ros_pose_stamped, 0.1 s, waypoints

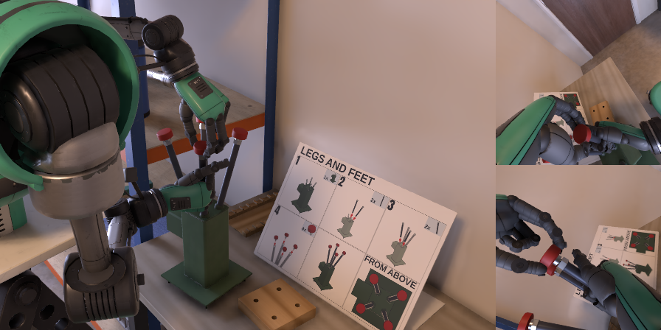R 465 16 320, 91 34 23, 37 -92 -9, 0, tips 64 97 78, 22 44 57, 5 45 53, -12 44 53, -28 41 60. L 408 -18 392, 14 17 -98, -7 99 16, 24, tips 15 -28 124, 24 -68 125, 6 -66 125, -9 -40 59, -21 -40 53. Base. Camera -283 -741 897, 66 58 -48, 66 -75 1
right_pose: {position: {x: 0.4646, y: 0.0160, z: 0.3196}, orientation: {x: -0.615, y: -0.084, z: -0.764, w: 0.176}}
right_gripper: {position: 0.0000}
right_thumb: {thumb_x: 0.0638, thumb_y: 0.0975, thumb_z: 0.0778}
right_index: {index_x: 0.0224, index_y: 0.0436, index_z: 0.0565}
right_middle: {middle_x: 0.0050, middle_y: 0.0447, middle_z: 0.0534}
right_ring: {ring_x: -0.0120, ring_y: 0.0438, ring_z: 0.0532}
right_little: {little_x: -0.0285, little_y: 0.0411, little_z: 0.0605}
left_pose: {position: {x: 0.4076, y: -0.0184, z: 0.3922}, orientation: {x: -0.030, y: 0.994, z: 0.081, w: 0.072}}
left_gripper: {position: 0.0239}
left_thumb: {thumb_x: 0.0154, thumb_y: -0.0280, thumb_z: 0.1240}
left_index: {index_x: 0.0239, index_y: -0.0677, index_z: 0.1254}
left_middle: {middle_x: 0.0059, middle_y: -0.0661, middle_z: 0.1249}
left_ring: {ring_x: -0.0095, ring_y: -0.0404, ring_z: 0.0588}
left_little: {little_x: -0.0207, little_y: -0.0404, little_z: 0.0533}
base: {forward: 0.0000, left: 0.0000, turn_left: 0.000}

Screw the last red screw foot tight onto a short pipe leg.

right_pose: {position: {x: 0.4627, y: 0.0176, z: 0.3178}, orientation: {x: -0.626, y: -0.083, z: -0.756, w: 0.174}}
right_thumb: {thumb_x: 0.0647, thumb_y: 0.0955, thumb_z: 0.0800}
right_index: {index_x: 0.0233, index_y: 0.0456, index_z: 0.0567}
right_middle: {middle_x: 0.0050, middle_y: 0.0462, middle_z: 0.0522}
right_ring: {ring_x: -0.0121, ring_y: 0.0454, ring_z: 0.0516}
right_little: {little_x: -0.0285, little_y: 0.0415, little_z: 0.0597}
left_pose: {position: {x: 0.4066, y: -0.0186, z: 0.3926}, orientation: {x: 0.227, y: 0.968, z: 0.092, w: 0.049}}
left_gripper: {position: 0.0091}
left_thumb: {thumb_x: 0.0149, thumb_y: -0.0371, thumb_z: 0.1214}
left_index: {index_x: 0.0228, index_y: -0.0613, index_z: 0.1239}
left_middle: {middle_x: 0.0059, middle_y: -0.0616, middle_z: 0.1233}
left_ring: {ring_x: -0.0095, ring_y: -0.0414, ring_z: 0.0572}
left_little: {little_x: -0.0209, little_y: -0.0405, little_z: 0.0520}
base: {forward: -0.0001, left: -0.0006, turn_left: 0.000}
